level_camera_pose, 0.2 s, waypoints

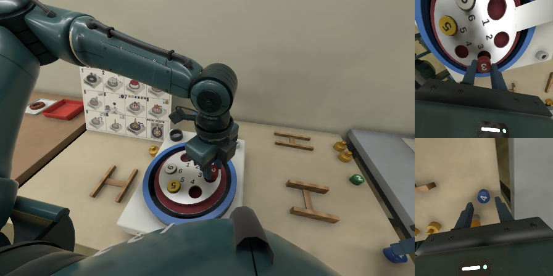R 467 425 59, 0 100 0, 98 0 -22, 48. L 13 318 210, 1 100 0, 67 0 74, 30. Base. Head 12 45. Camera 1266, 0 71 71, 100 0 0
R617606265500600500598500478048 L503579302501600500567500574030 B500500500 E500500

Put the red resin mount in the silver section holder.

L502580303501600500567500574000
